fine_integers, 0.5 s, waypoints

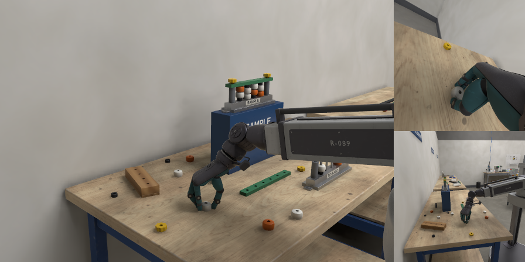R 602 -128 17, 0 0 -100, 87 49 0, 26, tips 14 25 122, 21 64 123, 4 67 122, -12 61 119, -28 64 108. Base. Camera 209 807 526, 39 -88 -27, -91 -41 0
60247,-12838,1662,15814,27117,4,2630,1432,2455,12185,2137,6436,12304,397,6734,12243,-1234,6149,11925,-2786,6366,10806,0,0,0

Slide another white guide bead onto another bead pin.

60207,-12913,2581,15814,27118,1,1065,1641,3446,11958,2032,5636,12104,395,6711,12241,-1235,6016,11928,-2782,6228,10803,-1,-19,2
